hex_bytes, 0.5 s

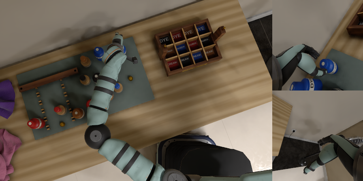R 762 925 93, 0 100 0, 31 0 95, 81, tips 13 -10 103, 18 89 104, 3 90 105. L -69 1082 331, 1 100 1, 4 1 -100, 47, tips 13 -10 104, 17 -69 105, 3 -69 105. Base. Camera 1978, 0 99 12, 100 0 0

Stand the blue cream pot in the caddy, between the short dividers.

80080080080080080000080080080080080080080080080081081B8EF7E17E37E37C87FF7CC80080081C8007FF80E801800800800
